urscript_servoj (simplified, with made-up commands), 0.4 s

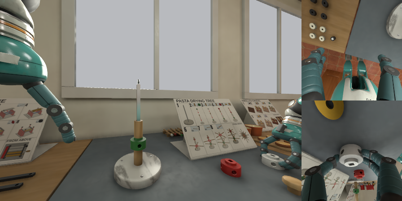R joints 18 101 -57 57 -19 72 -28, 278 -664 26, 25 44 -86, -86 50 1, 50, tips 0 -36 145, 12 30 146, -12 32 147. L joints 101 47 -70 102 -78 93 -13, 418 64 192, 0 0 -100, 0 -100 0, 126, tips 0 75 145, 12 -74 147, -12 -74 147. Torso joints 485. Base. Head -31 0. Camera 186 -46 254, 86 -51 0, -51 -86 0
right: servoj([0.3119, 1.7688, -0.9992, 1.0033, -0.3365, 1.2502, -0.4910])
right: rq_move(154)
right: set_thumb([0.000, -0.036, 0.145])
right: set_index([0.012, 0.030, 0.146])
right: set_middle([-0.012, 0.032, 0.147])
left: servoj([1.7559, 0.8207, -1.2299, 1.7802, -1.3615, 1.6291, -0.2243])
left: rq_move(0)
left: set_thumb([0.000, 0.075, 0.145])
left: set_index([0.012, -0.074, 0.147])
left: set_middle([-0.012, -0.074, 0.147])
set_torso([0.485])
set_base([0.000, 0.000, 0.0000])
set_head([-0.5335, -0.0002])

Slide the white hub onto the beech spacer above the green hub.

right: servoj([0.3076, 1.8049, -0.9928, 0.9967, -0.3208, 1.2883, -0.4915])
right: rq_move(184)
right: set_thumb([0.000, -0.015, 0.140])
right: set_index([0.012, 0.014, 0.142])
right: set_middle([-0.012, 0.014, 0.143])
left: servoj([1.7558, 0.8217, -1.2298, 1.7812, -1.3614, 1.6289, -0.2240])
